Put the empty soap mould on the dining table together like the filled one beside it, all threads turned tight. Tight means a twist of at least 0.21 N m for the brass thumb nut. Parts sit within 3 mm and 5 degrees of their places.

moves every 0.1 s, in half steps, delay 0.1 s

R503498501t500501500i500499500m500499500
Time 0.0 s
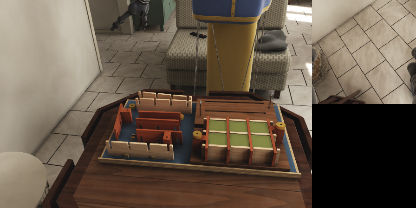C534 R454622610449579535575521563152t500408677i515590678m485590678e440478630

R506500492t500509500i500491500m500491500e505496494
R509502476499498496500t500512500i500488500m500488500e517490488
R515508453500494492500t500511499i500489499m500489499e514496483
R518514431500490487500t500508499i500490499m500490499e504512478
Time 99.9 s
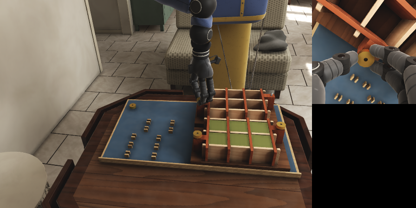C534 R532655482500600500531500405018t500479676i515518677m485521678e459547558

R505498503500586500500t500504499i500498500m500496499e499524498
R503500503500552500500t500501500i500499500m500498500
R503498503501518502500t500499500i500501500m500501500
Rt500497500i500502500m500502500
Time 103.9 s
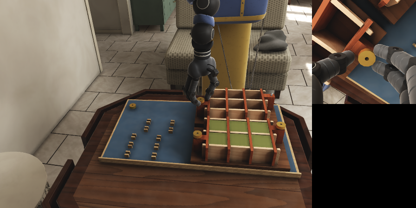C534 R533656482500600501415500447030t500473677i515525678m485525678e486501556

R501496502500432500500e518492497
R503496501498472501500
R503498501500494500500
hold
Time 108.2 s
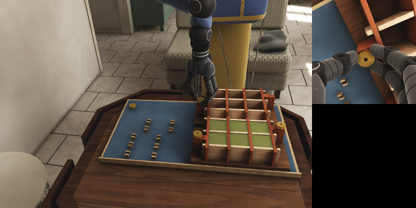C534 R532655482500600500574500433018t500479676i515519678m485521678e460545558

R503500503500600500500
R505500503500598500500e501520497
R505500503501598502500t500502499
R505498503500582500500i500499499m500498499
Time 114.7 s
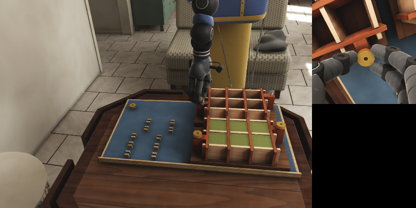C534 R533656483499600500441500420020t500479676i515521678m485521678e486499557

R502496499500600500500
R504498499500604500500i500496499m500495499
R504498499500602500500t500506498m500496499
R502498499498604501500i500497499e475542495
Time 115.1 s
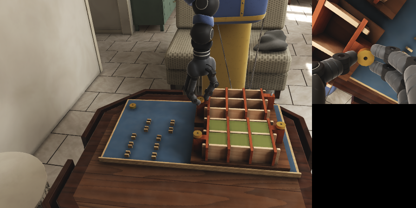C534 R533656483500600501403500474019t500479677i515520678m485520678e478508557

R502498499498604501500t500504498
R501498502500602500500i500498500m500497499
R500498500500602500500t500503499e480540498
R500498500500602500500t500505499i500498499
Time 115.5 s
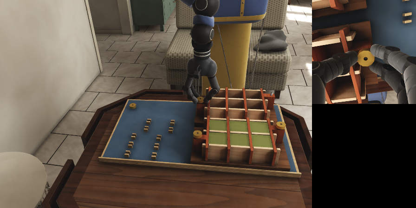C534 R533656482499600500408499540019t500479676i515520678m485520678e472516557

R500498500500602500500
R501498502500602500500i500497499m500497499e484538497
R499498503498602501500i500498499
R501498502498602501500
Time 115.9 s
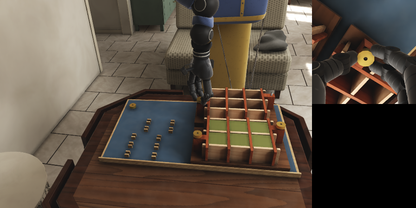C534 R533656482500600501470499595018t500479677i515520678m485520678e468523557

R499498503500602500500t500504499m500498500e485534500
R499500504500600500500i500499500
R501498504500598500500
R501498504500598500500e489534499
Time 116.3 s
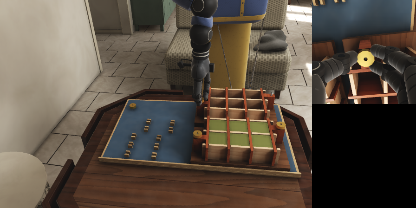C534 R532656482499600500543500590019t500479677i515520677m485520678e465530557

R501498504500598500500t500503499
R502498506500600500500i500499500m500498499
R502500506500598500500t500502499e490530501
R502498506500596500500i500501500m500499499
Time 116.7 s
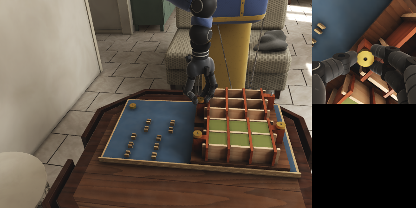C534 R532656482500600500589500546019t500479677i515520678m485520678e462537558

R504498505500598500500i500499500
R503498503500598500500t500503499m500497499e494528500
R503498503500596500500t500505498i500498499m500495499
R504498505500598500500i500498499
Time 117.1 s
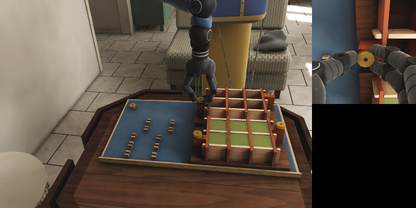C534 R532656483500600500594500467020t500479677i515520678m485521678e460542558

R503498503500598500500e497526499
R503498503500598500500t500505498i500497499
R505498503500598500500m500494498
R505498503500598500500e501520497
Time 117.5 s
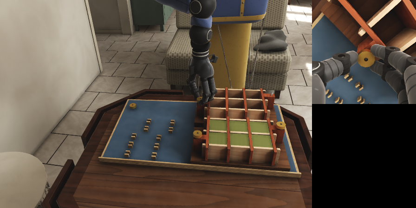C534 R532656483500600500556500417019t500479676i515520678m485521678e459547558

R505498503500598500500
R503498503499572503500t500502499i500499500m500497499
R503498501500534500500t500499500i500501500m500501500
R503498501500508500500t500498500i500502500m500502500
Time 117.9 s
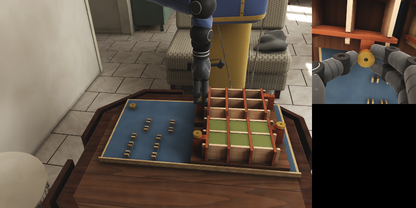C534 R533656483500600500485500401018t500479676i515520677m485521678e459550558

Rt500497500i500503500m500503500
Rt500497500i500504500m500504500
Rm500503500
Rt500498500m500501500
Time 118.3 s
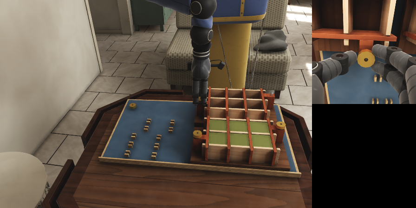C534 R533656483500600500481500402025t500476676i515523678m485524678e459551558

Rt500498500
R501496502500476500500e504482499
R501496502500436500500i500501500
R501494502500410500500e506476498
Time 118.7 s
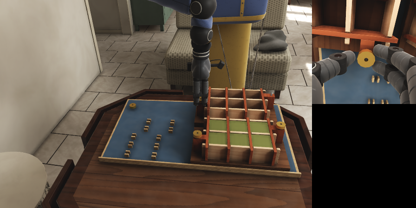C534 R532656483500600500488500401029t500474676i515525678m485525678e459549558

R499498503501404502500
R500496500500402500500i500499500e508476498
R503498503500402500500
R503498503500402500500i500496500
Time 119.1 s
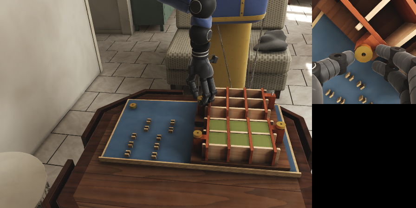C534 R532656483500600500553500415031t500473676i515528678m485525678e460543558

R503498503501402502500
R503498501501402502500i500495499e515480493
R504498501503400501500i500495499
R503498501502400499500i500495499e513474496
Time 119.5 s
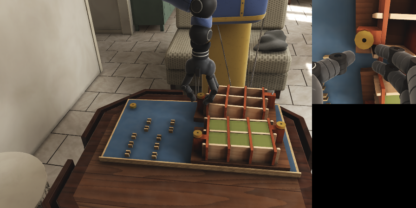C534 R532656482499600500598501481030t500473676i515527679m485525678e461539558

R503498503500402500500
R501498502498402501500i500499500
R503500501501400502500m500501500
R501498502501398502500e519474494
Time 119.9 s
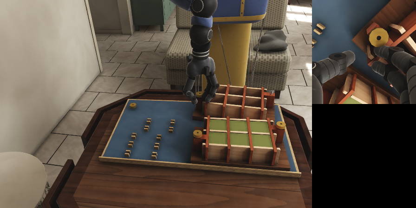C534 R532656482500600500586500551030t500473676i515527678m485525678e463533558

R501498502501398502500
R499498503500396500500
R501498502500396500500e518472497
R503500503500396500500
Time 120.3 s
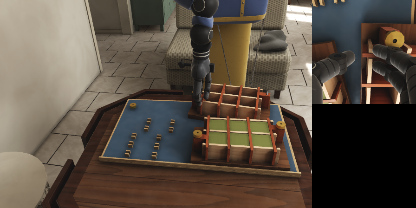C534 R532656482500600500528500596028t500473676i515522678m485526678e466527557

R505500503500398500500i500502500
R505498503498398501500i500503500e522474495
R503496503498398501500i500503501
R503496503500400500500m500501501
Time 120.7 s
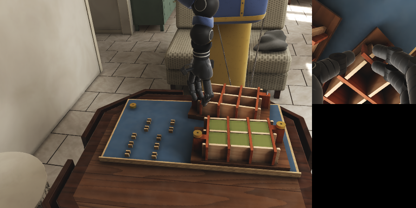C534 R533656482500600500454500589028t500473676i515524677m485524677e471519557

R501498504500398500500e526470496
R501500504500398500500m500505502
R504498505500396500500m500505502
R504496505498396501500m500502500
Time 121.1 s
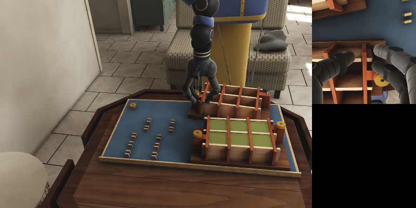C534 R533656482500600501405499532029t500473676i515525678m485525678e476512556

R504496505500396500500m500500499e533466498
R502494508500392500500t500499501
R502494506500392500500
R501496504501394502500
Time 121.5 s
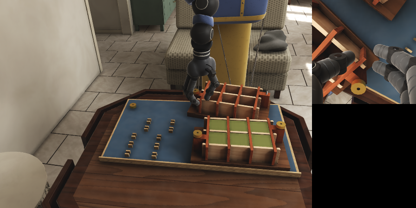C534 R533656483500600500410500456030t500473677i515525678m485526678e482503557

R501498502501422502500
R501498502500464500500
hold
hold
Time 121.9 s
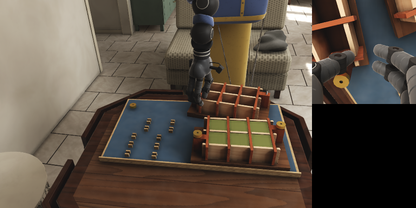C534 R533656483499600500439500420030t500473677i515525678m485526678e488498557

R503494501
R504484501e488508502
R503472503500502500500t500497500i500504500m500503501e473512506
R499464517500508500500e456514514
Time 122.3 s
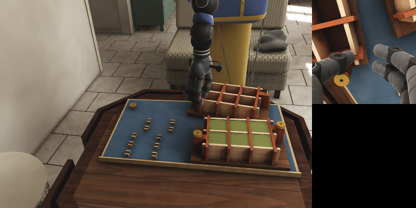C534 R533654483500600500439500421030t500473677i515525678m485526678e487498557

R494462535500514500500e439518521
R490474562500524500500m500501500e413540529
R486490578502530499500e399562532
R488506562502524499500e427554521
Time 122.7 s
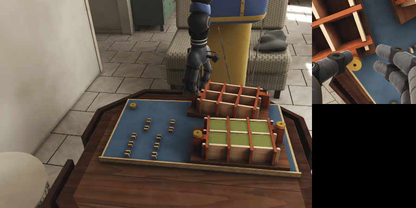C534 R531648492500600500429500430036t500470677i515529678m485528679e473502563

R493514538502516499500i500499500e466532506
R502522518503508501500e492524494
R504524505t500502500m500499500
R503524501i500498500
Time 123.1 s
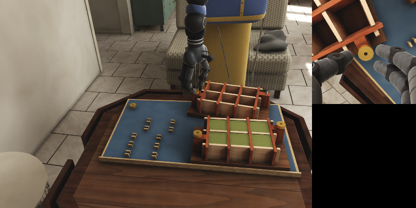C534 R529651499500600500422500437036t500470677i515529678m485529678e463509566

R501520502
R503510503i500499500m500499500
R503500501
R503496501
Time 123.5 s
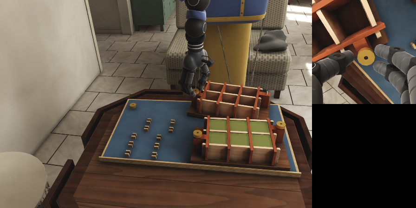C534 R529656499500600501422501437033t500472677i515527678m485528678e463512564

hold
Rt500505500i500495500m500495500
Rt500506500m500494500
R502496499t500506500i500494500m500494500
R503496497t500501500i500499500m500499500
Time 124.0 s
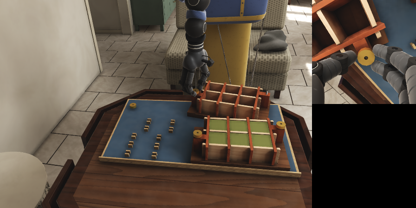C534 R529656499500600501422500437024t500477677i515523678m485523678e463512564

R506496492t500506498i500496499m500496499
R506496486t500511496i500492497m500492497
R508498479t500513495i500490497m500489496
R509498474i500494498m500491497
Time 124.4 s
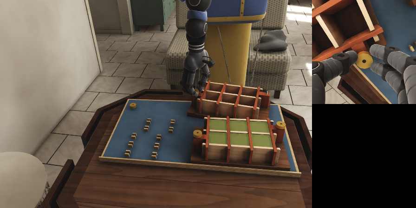C534 R530655497500600501422501437018t500479676i515517677m485522678e464512563

R510496472t500509497m500490497
R509496470t500509497i500499500
R512496471
R512496471t500508497m500490497
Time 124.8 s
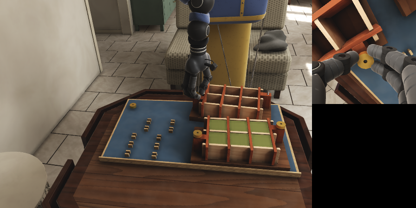C534 R531656491500600501422500437016t500480676i515514676m485523678e468513561

R510496472
R509496476t500506498i500501500m500491497
R508496479
R508496485
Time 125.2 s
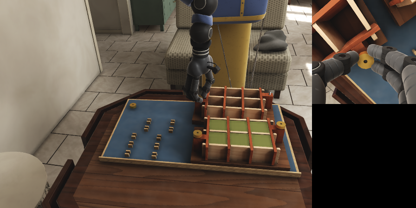C534 R533656485500600501422501437016t500480676i515515676m485523678e472514558

R506496492m500490497
Rm500489497
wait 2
Rt500503499m500495499
Rt500501500m500501500
Rt500499500i500502500m500502500
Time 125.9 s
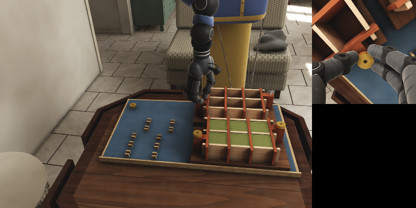C534 R533655483500600501422500437017t500480676i515515676m485523678e473515557

Rt500497500i500503500m500503500
Rt500496500i500505500m500503500
Rt500494500i500507501m500504500
Rt500495500i500507501m500502499
